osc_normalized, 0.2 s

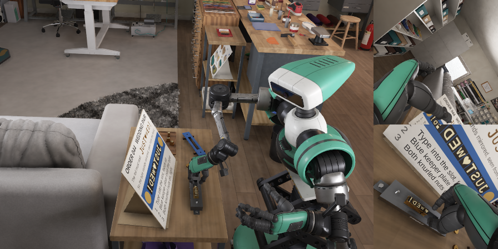R 489 26 55, -1 -18 -98, 100 -7 0, 9, tips 15 29 125, 16 62 126, 7 44 68, -10 41 61, -22 40 55. L 401 446 377, 65 -75 11, -76 -65 1, 96, tips 15 12 123, 21 -106 124, 4 -106 125, -13 -107 122, -28 -104 102. Base. Camera 678 1100 1029, -10 -84 -54, -99 9 6

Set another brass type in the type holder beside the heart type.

[-0.047, -0.219, 0.015, 0.021, 0.001, 0.015, 0.77, 0.000, 0.000, 0.000, 0.000, 0.000, 0.000, 0.000, 0.000, 0.000, 0.000, 0.000, 0.014, 0.000, -0.006, 0.013, 0.000, 0.000, 0.000, 0.000, 0.000, 0.000, -1.00, 0.000, 0.000, 0.000, 0.000, 0.000, 0.000, 0.000, 0.000, 0.000, 0.000, 0.000, 0.000, 0.000, 0.000, 0.000, 0.000, 0.000, 0.000]
